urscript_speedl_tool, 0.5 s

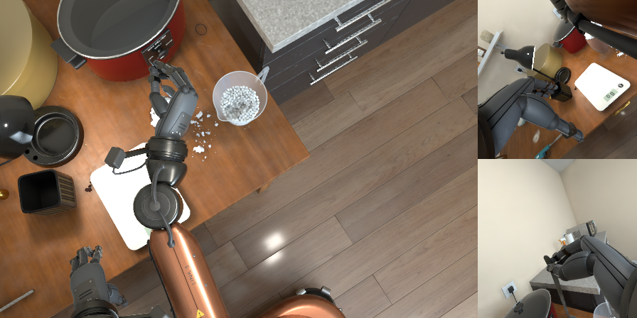R -125 634 265, -48 17 86, 80 -31 51, 0, tips 12 34 104, 17 44 105, 2 41 105, -9 35 100. L -212 739 -60, 0 100 0, 53 0 -85, 81, tips 13 10 103, 18 -89 104, 3 -89 105, -11 -90 102. Camera 1045, 1 98 19, 100 -1 0

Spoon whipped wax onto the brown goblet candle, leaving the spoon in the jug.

speedl(in_tool([-0.105, 0.199, -0.025, -0.05, -0.03, 0.69]), a=5) # right
rq_move(255) # right
set_thumb([0.000, 0.000, 0.000]) # right
set_index([0.000, 0.000, 0.000]) # right
set_middle([0.000, 0.000, 0.000]) # right
set_ring([0.000, 0.000, 0.000]) # right
speedl(in_tool([0.000, 0.000, 0.000, 0.00, 0.00, 0.00]), a=5) # left
rq_move(0) # left
set_thumb([0.000, 0.000, 0.000]) # left
set_index([0.000, 0.000, 0.000]) # left
set_middle([0.000, 0.000, 0.000]) # left
set_ring([0.000, 0.000, 0.000]) # left
